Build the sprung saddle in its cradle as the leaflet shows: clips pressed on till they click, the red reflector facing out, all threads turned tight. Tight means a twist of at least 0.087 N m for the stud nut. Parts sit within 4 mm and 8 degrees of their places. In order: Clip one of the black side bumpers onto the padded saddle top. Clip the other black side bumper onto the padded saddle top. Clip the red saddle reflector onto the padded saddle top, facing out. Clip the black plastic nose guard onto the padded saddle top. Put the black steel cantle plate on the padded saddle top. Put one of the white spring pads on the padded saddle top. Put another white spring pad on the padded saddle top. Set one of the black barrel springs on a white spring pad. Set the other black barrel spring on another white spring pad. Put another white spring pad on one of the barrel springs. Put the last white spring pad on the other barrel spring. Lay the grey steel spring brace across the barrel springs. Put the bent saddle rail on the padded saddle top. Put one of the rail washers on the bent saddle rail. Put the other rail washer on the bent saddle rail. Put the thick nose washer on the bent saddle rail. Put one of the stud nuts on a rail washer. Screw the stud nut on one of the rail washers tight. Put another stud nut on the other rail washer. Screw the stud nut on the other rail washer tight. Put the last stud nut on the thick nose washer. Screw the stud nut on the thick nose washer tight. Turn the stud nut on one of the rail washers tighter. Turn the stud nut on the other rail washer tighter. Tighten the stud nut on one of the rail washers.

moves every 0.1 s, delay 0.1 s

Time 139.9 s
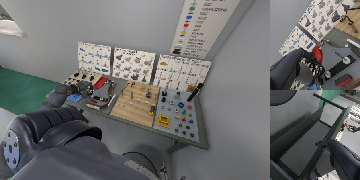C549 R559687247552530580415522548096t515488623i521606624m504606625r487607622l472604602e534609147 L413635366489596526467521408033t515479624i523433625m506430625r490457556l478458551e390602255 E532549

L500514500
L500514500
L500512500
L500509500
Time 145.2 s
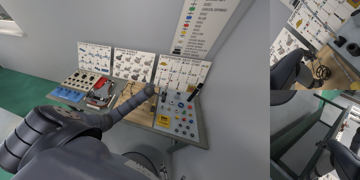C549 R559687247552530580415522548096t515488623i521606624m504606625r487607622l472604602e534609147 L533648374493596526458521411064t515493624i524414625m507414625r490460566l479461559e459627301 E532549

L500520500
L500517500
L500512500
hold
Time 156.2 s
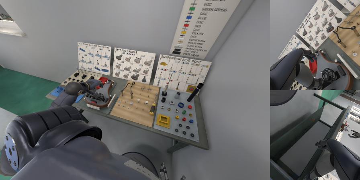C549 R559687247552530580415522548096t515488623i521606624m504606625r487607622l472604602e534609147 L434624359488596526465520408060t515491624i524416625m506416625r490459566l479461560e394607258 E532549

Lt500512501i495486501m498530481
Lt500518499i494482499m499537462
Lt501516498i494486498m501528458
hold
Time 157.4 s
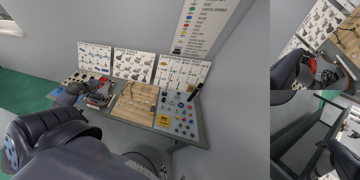C549 R559687247552530580415522548096t515488623i521606624m504606625r487607622l472604602e534609147 L439625359489596525467520408054t515500624i515405625m506457575r490459566l479461560e395609261 E532549

L536508501498497499500t500489490i500514486
L543512501498495498500t500487483i500513483
L547514501497494498500t500490485i501510488
L549515501496494497500t501489490i501510495
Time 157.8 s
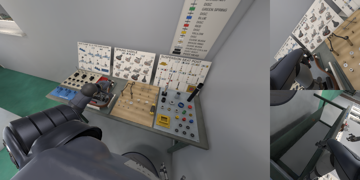C549 R559687247552530580415522548096t515488623i521606624m504606625r487607622l472604602e534609147 L456630359490597521474517405031t516486610i516423608m506457575r490459566l479461560e404617271 E532549

L549516501496494497500t500499499i500499500m500500499
L549517501496493497500t500495498i500503499m500500498r500500498l500500499
L548517501496493497500t500497499i500503500m500500499r500501500l500499500
L548517502496493497500t501495499l500499500
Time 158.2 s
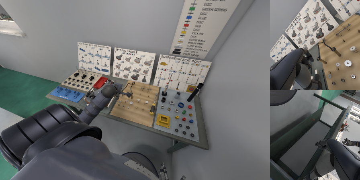C549 R559687247552530580415522548096t515488623i521606624m504606625r487607622l472604602e534609147 L477637359492599514484512402022t516480606i517427607m506457573r490459565l479461559e422626281 E532549

L548518502496493497500m500500501r500500501l500500501
L548518501496493497500t500499500i500500501
L548519500496493497500i501503499m500500499r500500499l500500499
L547519501497493497500t500499500i500500499m500499500r500500499l501500500e542505506
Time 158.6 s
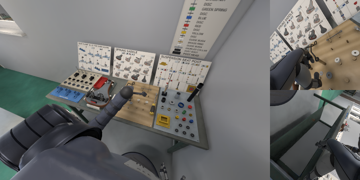C549 R559687247552530580415522548096t515488623i521606624m504606625r487607622l472604602e534609147 L495644359495600508494507400019t517477606i517430608m506457574r490460566l479461560e437631284 E532549

L547519501497493497500i500500499e534501512
L546520501497494497500m500500501e524496521
L542520501497495498500i500499501e520494522
L536518501498496498500i500500501e517493519
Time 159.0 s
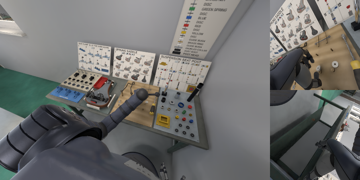C549 R559687247552530580415522548096t515488623i521606624m504606625r487607622l472604602e534609147 L515652360498600503504503400018t517476607i517430607m506456574r490460566l479461560e452632290 E532549

L528515500498497498500e512493517
L519512500e505494516
L510508501500499499500e501496511
L504504500e500498505
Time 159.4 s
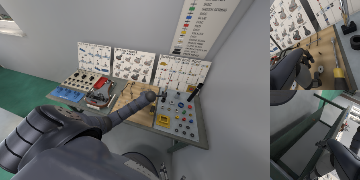C549 R559687247552530580415522548096t515488623i521606624m504606625r487607622l472604602e534609147 L526659360499600501508501400018t517476607i517430608m506456574r490460566l479461560e458628299 E532549

hold
hold
L500500500
L500504500
L499512500499500499500
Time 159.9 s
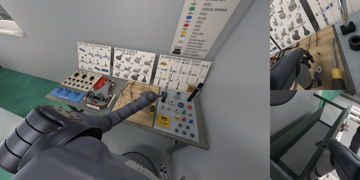C549 R559687247552530580415522547096t515488623i521606624m504606625r487607622l472604602e534609147 L527659360500600501508501400018t517476607i517430608m506456574r490460566l479461560e458628299 E532549

L499516500
L500514500
L501509500
hold
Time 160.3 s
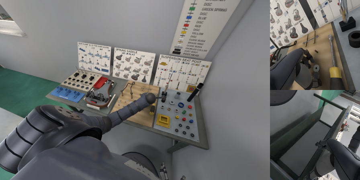C549 R559687247552530580415522548096t515488623i521606624m504606625r487607622l472604602e534609147 L527665360500600500508500400018t517476607i517430608m506456574r490460566l479461560e457629298 E532549

L500501500
Lt500496500i500504500
Lt501495500i501505500
Li501505500
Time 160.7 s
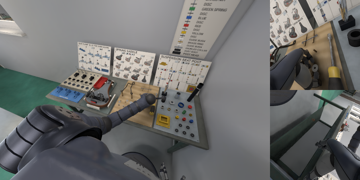C549 R559687247552530580415522548096t515488623i521606624m504606625r487607622l472604602e534609147 L527666360501600500508500400015t517474607i517432608m506456574r490460566l479461560e457629297 E532549

Li501505500
Li500505500
Lt500499500i500505500
Lt500501500i500501500
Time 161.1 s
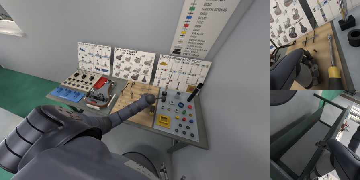C549 R559687247552530580415522548096t515488623i521606624m504606625r487607622l472604602e534609147 L527666360501600500508500400009t518471607i518437608m506457574r490460566l479461560e457629297 E532549

Lt500497498i501503498m500500499l500500499
Lt500493496i501507496m500500497r500500497l500500497
Lt501490496i502509495
Lm500500497r500500497
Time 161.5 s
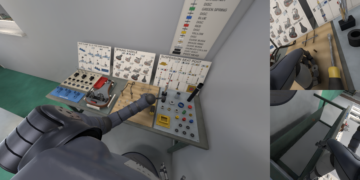C549 R559687247552530580415522548096t515488623i521606624m504606625r487607622l472604602e534609147 L527666360501600500508500400008t518471607i518438608m506457572r490460564l479461558e457629297 E532549

Lt501490495i502511495m500500497r500500497l501500498
Lm500500497l501500498
Lm500500497r500500497l501500498
Lm500500497r500500497l500500498
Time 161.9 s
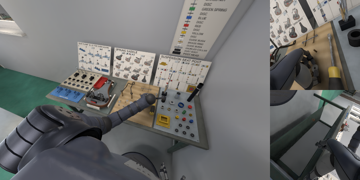C549 R559687247552530580415522548096t515488623i521606624m504606625r487607622l472604602e534609147 L527666360501600500508500400008t518470607i518438608m506456569r490460561l479461556e457629297 E532549

L500500500
L500496500m500500497r500499497l500500498
L499491500
L497485500
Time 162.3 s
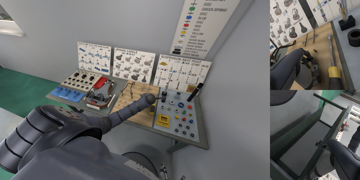C549 R559687247552530580415522548096t515488623i521606624m504606625r487607622l472604602e534609147 L527665359501600500508500400008t518470607i518438608m506456565r491460558l479461553e457629297 E532549

L493481500m500499498r499499499l500499499
L483477501
L472476502
L463476502m500499499r500498499l500499499
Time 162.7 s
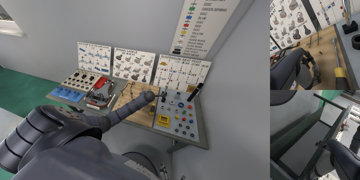C549 R559687247552530580415522548096t515488623i521606624m504606625r487607622l472604602e534609147 L521656360501600500508500400009t518470607i518438608m506456563r490459557l479460552e452628299 E532549

L456477502e465495503
L453478503e461493502
L452480503e461491499
L451482503e461490497
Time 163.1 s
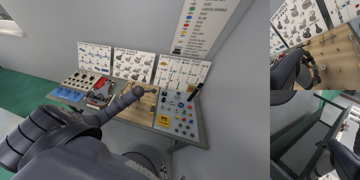C549 R559687247552530580415522547096t515488623i521606624m504606625r487607622l472604602e534609147 L503646361501600500508500400009t518470607i518438608m506455562r490457556l478459551e436626299 E532549

L451483503e461489495
L451484503e461487493
L451485502e461485490
L450486502e461483488
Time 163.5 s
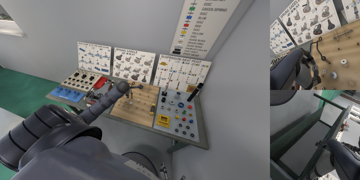C549 R559687247552530580415522548096t515488623i521606624m504606625r487607622l472604602e534609147 L482639362501600500508500400009t518470607i518438608m506455562r490457556l478459551e419620295 E532549

L450486503
L449487503
L449488503500499501500
L450488502
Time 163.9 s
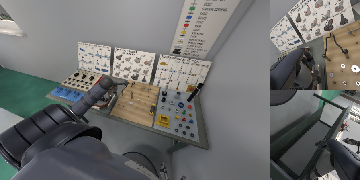C549 R559687247552530580415522547096t515488623i521606624m504606625r487607622l472604602e534609147 L463634363501600500508500400009t518470607i518438608m506455562r490457556l478459551e407615290 E532549

L450489502
L449490503
L449491503
L449493503
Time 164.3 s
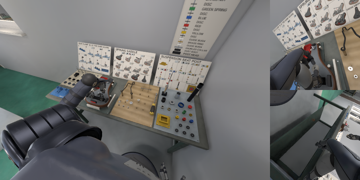C549 R559687247552530580415522547096t515488623i521606624m504606625r487607622l472604602e534609147 L441629365500600500509500400009t518470607i518438608m506455562r490457556l478459551e397609280 E532549

L450495503
L455497502
L463500501
L473504501
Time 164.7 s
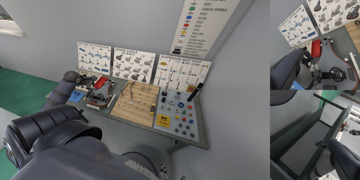C549 R559687247552530580415522547096t515488623i521606624m504606625r487607622l472604602e534609147 L420626366500600500509500400009t518470607i518438608m506455562r490457556l478459551e393606272 E532549

L483507501
L492505501
L497502500
hold
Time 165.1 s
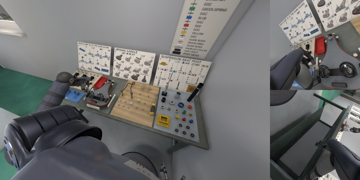C549 R559687247552530580415522548096t515488623i521606624m504606625r487607622l472604602e534609147 L412628366500600500509500400009t518470607i518438608m506455562r490457556l478459551e393606269 E532549

hold
L502500500
L502501500
L501503500
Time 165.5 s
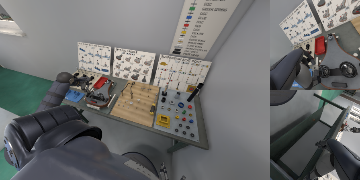C549 R559687247552530580415522548096t515488623i521606624m504606625r487607622l472604602e534609147 L412629366500600500509500400009t518470607i518438608m506455562r490457556l478459551e393606269 E532549

L501505499
L500505499
L500505500
hold
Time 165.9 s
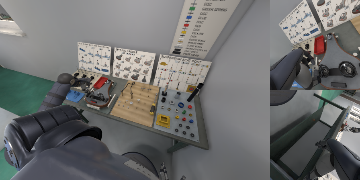C549 R559687247552530580415522548096t515488623i521606624m504606625r487607622l472604602e534609147 L412631366500600500509500400009t518470607i518438608m506455562r490457556l478459551e393607268 E532549

hold
hold
L500506500
L500513500
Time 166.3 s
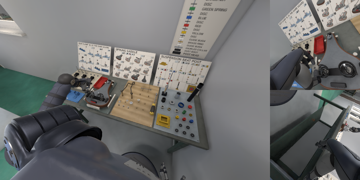C549 R559687247552530580415522548096t515488623i521606624m504606625r487607622l472604602e534609147 L412632366500600500509500400009t518470607i518438608m506455562r490457556l478459551e393607268 E532549

L501513500
L501510499
hold
L500502500
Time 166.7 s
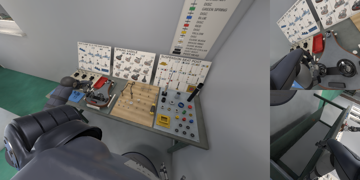C549 R559687247552530580415522548096t515488623i521606624m504606625r487607622l472604602e535609147 L412636366500600500509500400009t518470607i518437609m506455562r490457556l478459551e395608267 E532549

hold
hold
Lt500493497i501509496
Lt500498499i500503499
